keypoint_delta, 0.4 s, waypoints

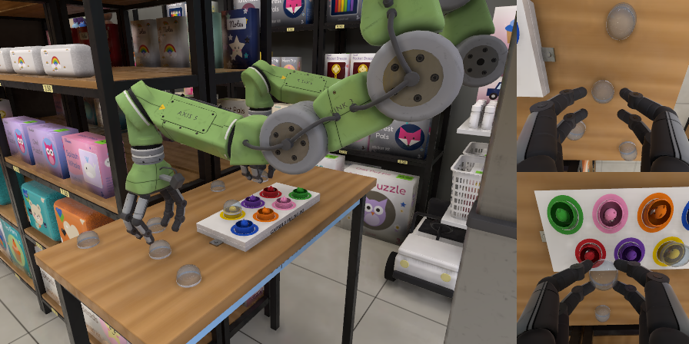R -1 318 890, -1 100 0, -61 -1 -79, 29, tips 19 -21 147, 18 24 146, -18 22 146, -18 -20 146. L -215 344 638, 0 100 0, -61 0 -79, 47, tips 18 31 147, 18 -31 147, -18 -31 146, -18 31 147. Base. Camera 403, -1 33 94, 100 2 0

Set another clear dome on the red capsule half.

R528525509495500488512500511t500504498i500494498m500495499r500503499 L500499500497501497503501504t500500500i500500500m500500500r500499500 B500500500
